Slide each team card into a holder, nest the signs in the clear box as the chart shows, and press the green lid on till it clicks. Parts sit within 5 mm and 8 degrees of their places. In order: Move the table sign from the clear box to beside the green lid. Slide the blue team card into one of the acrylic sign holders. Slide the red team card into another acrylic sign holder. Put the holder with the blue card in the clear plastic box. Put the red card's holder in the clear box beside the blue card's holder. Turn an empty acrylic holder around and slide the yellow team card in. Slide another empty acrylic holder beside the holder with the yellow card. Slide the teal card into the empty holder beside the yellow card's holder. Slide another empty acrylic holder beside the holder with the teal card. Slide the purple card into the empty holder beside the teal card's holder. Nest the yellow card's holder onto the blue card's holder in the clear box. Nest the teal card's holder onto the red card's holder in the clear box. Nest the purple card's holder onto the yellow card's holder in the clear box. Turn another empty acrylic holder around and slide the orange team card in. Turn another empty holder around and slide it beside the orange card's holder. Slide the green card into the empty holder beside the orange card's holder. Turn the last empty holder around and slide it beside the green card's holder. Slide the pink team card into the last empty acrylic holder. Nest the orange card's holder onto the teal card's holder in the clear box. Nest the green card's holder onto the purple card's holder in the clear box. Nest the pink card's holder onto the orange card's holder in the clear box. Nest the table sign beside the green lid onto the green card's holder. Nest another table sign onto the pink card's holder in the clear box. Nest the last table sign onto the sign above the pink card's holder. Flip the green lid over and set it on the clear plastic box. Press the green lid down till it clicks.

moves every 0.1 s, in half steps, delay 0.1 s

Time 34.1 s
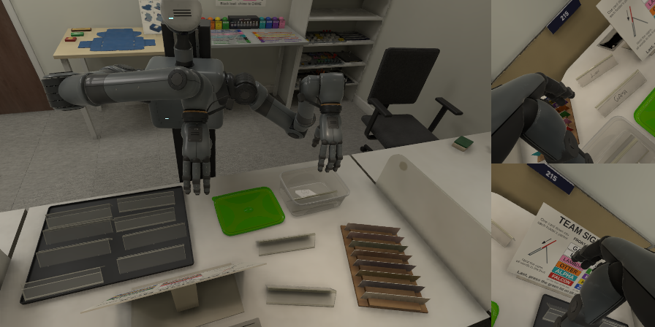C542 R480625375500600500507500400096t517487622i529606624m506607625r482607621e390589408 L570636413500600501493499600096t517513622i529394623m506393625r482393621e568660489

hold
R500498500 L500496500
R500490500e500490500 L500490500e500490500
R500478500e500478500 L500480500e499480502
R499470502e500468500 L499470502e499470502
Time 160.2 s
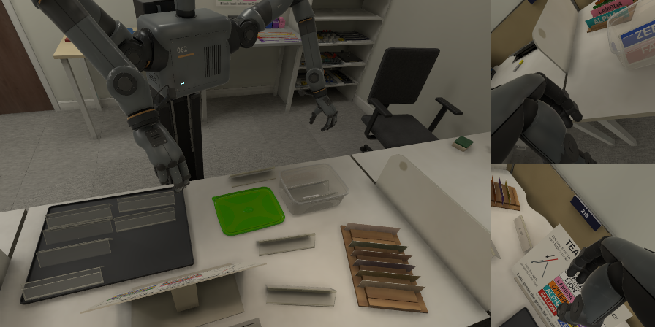C542 R473614360500600500568500427040t516519623i526575625m506575624r487540566e390520419 L597666507500600500424500566050t518506623i525440624m506440624r486440620e549549570

B500500561
L500500500 B500500551
B500500540
R497500499 L501498497 B500500529
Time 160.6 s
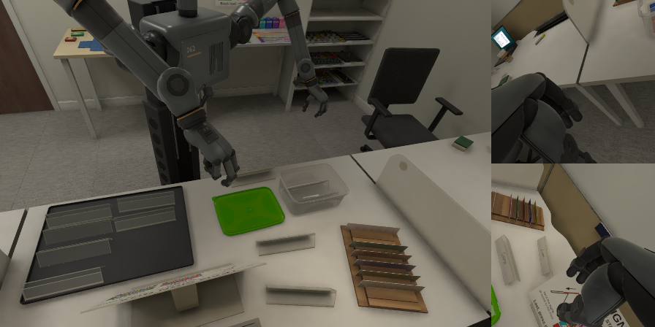C542 R496614366500600500579500439040t516519623i526575625m506575624r487540566e404520411 L594666531500600500415500552050t518506623i525440624m506440624r486440620e537549586

B500500517
R497500497 L498500496 B502500506
B510500500
B525500499
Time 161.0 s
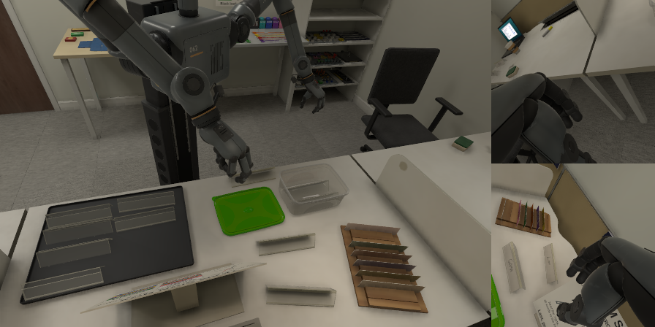C542 R500614367500600500581500441040t516519623i526575625m506575624r487540566e408520409 L594666535500600500413501550050t518506623i525440624m506440624r486440620e536549587

B540500500
B550500500
B556500500
B556500500
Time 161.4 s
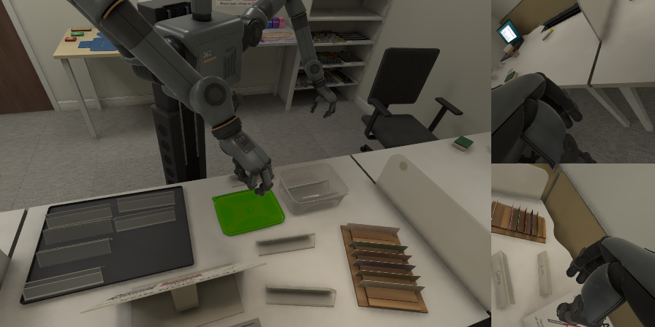C542 R517614354500600500581500441040t516519623i526575625m506575624r487540566e424520397 L611666522500600500413500550050t518506623i525440624m506440624r486440620e552549575

B552500500
L495496504 B544500500
B532500501
B516500501
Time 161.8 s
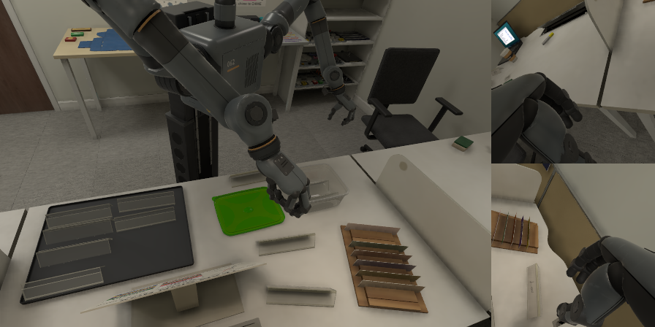C542 R533614343500600500581500441040t516519623i526575625m506575624r487540566e440520386 L627666511500600500413500550050t518506623i525440624m506440624r486440620e567549564

B504500497
B499500488
B499500477
R497500497 B500500466
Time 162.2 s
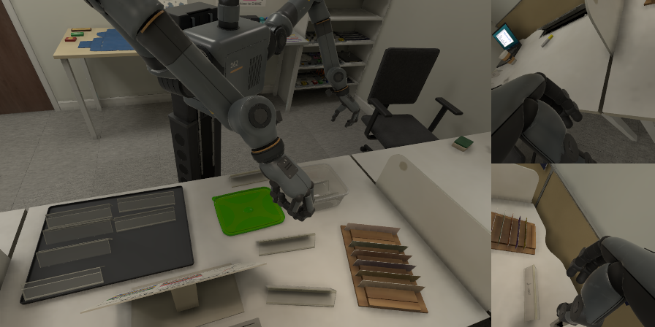C542 R529613342500600500579500439040t516519623i526575625m506575624r487540566e438520387 L628666507500600500415501552050t518506623i525440624m506440624r486440620e571549561

L506502493 B500500457
L504502494 B500500448
B500500440
B500500434
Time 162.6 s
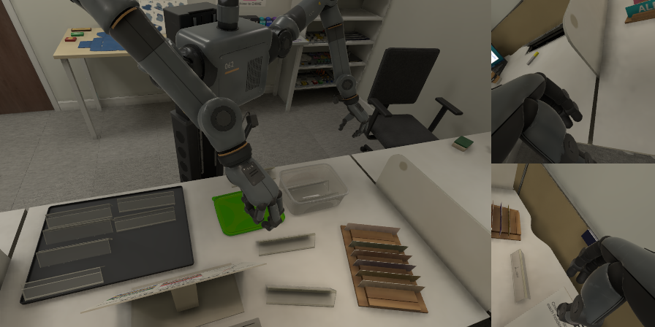C542 R509614336500600500569500428040t516519623i526575625m506575624r487540566e425520394 L631666484500600500423500564050t518506623i525440624m506440624r486440620e582549547

R496498500 L497498499 B500500428
B500500424
B500500420
B500500419
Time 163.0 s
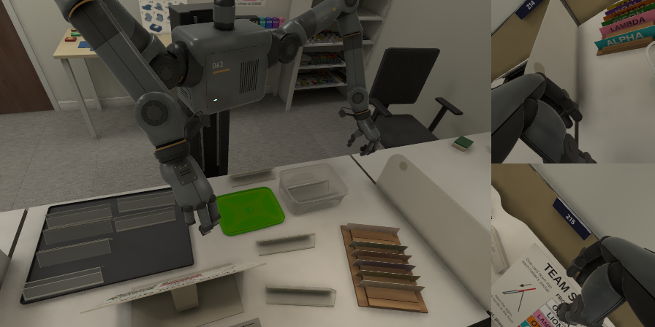C542 R476614333500600500551500414040t516519623i526575625m506575624r487540566e408520409 L629666450500600500440500580050t518506623i525440624m506440624r486440620e596549522

B500500419
B500500420
R499500502 B500500422
B500500426
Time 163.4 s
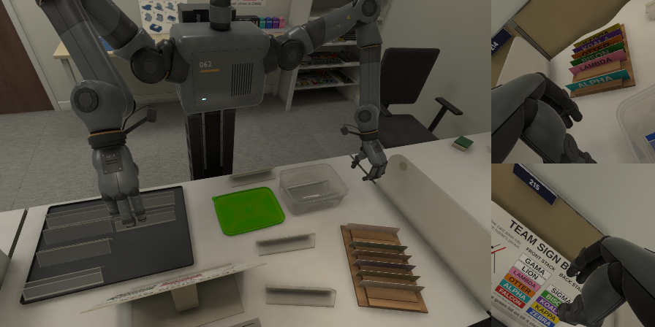C542 R442614338500600500530500404040t516519623i526575625m506575624r487540566e394520428 L619666416500600500460500592050t518506623i525440624m506440624r486440620e603549494

B500500432
B500500438
B500500447
R502498501 B500500455
